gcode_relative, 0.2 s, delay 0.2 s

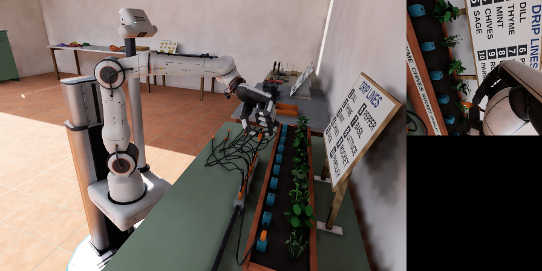R 527 271 1063, 42 -53 -74, 81 59 3, 0, tips 24 57 154, 26 83 156, 9 64 89, -15 62 80, -32 59 72. Base. Camera 882 -432 1420, -60 68 -43, 74 67 3

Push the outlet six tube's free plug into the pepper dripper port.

G91 G1 X29.8 Y-37.1 Z0.4 A-3.9 B-3.7 C1.2 S0.0
